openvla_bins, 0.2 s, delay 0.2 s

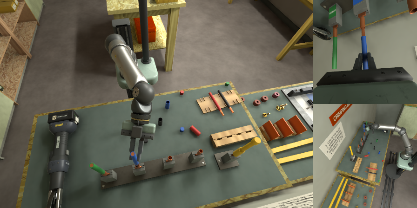R -74 184 570, -14 99 2, 99 14 -7, 15. Base. Camera 1938, 1 -53 -85

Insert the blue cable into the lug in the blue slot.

128 128 128 128 128 128 0 128 128 128
